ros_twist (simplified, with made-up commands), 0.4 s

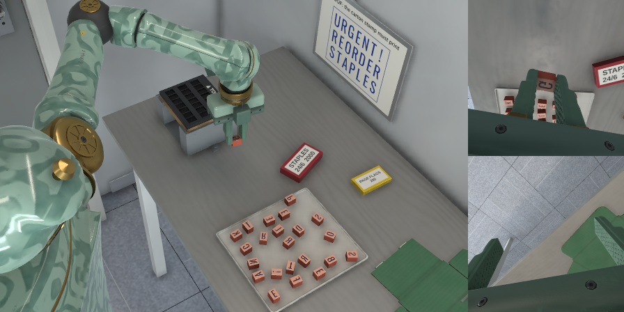R 467 -228 262, 0 0 -100, 0 100 0, 110. L 355 494 154, 1 -1 -100, 92 39 0, 21. Base. Camera 365 -373 1066, -1 66 -75, 100 2 0

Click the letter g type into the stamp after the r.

right_twist: {linear: {x: 0.000, y: 0.000, z: 0.000}, angular: {x: 0.00, y: 0.00, z: 0.00}}
right_gripper: {position: 0.110}
left_twist: {linear: {x: -0.093, y: 0.248, z: -0.002}, angular: {x: 0.01, y: 0.00, z: 0.28}}
left_gripper: {position: 0.000}
cmd_vel: {linear: {x: 0.000, y: 0.000}, angular: {z: 0.000}}
